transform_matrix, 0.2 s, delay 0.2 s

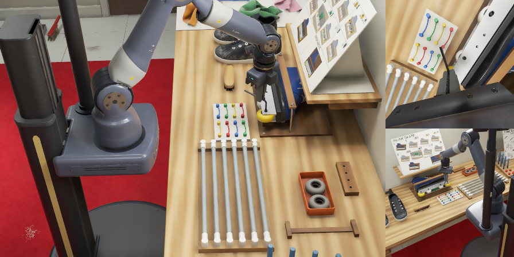R 512 133 125, -4 6 -100, 71 70 1, 4. Base. Camera 326 -1271 1144, -2 78 -63, 100 0 -4
matrix: -0.704 0.709 -0.042 0.512 0.707 0.705 0.060 0.133 0.072 0.012 -0.997 0.125; gripper: 0.004
base: 0.000 0.000 0.000

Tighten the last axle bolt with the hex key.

matrix: -0.702 0.711 -0.042 0.512 0.708 0.703 0.060 0.133 0.073 0.012 -0.997 0.122; gripper: 0.000
